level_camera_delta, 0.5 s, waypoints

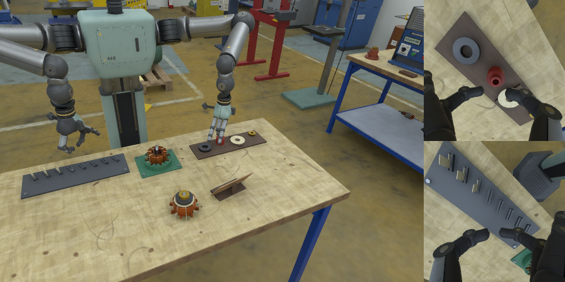R -479 650 843, -1 100 1, 32 -1 95, 15, tips 0 -17 129, 23 101 131, 0 15 130, -23 102 129. L 78 694 1067, 0 100 -1, 34 1 94, 34, tips 0 27 129, 23 -103 129, 0 -25 131, -23 -103 129. Base. Camera 771, 3 57 82, 100 -5 0

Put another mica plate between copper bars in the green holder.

R419548485498541499501t500500500i500501499m500500499r500500500 L499500500500500500499t500500499i500500500m500500500r500500500 B500500500
